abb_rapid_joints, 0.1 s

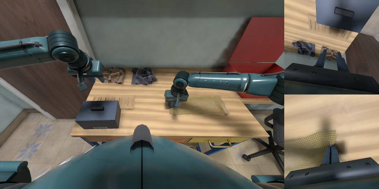R joints 81 40 -104 99 77 -73 62, 455 -182 794, 3 -3 -100, -1 100 -3, 2. L joints 101 55 -96 123 73 -80 70, 464 204 988, 43 1 -90, -1 100 0, 32. Torso joints 367. Base. Head 0 49. Camera 107 0 1293, 66 0 -75, 0 -100 0
T_ROB_R: MoveAbsJ [81.0,40.3,-103.9,99.1,77.0,-72.7,61.6], vmax, fine, tool0;
T_ROB_R: g_MoveTo 2.5;
T_ROB_L: MoveAbsJ [101.1,55.0,-96.1,122.6,73.2,-80.0,70.1], vmax, fine, tool0;
T_ROB_L: g_MoveTo 31.9;
Set_torso [367.4];
Set_base [0.0,0.0,0.0];
Set_head [-0.1,48.8];

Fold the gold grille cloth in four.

T_ROB_R: MoveAbsJ [81.4,40.6,-103.6,99.5,77.5,-73.2,61.5], vmax, fine, tool0;
T_ROB_R: g_MoveTo 0.0;
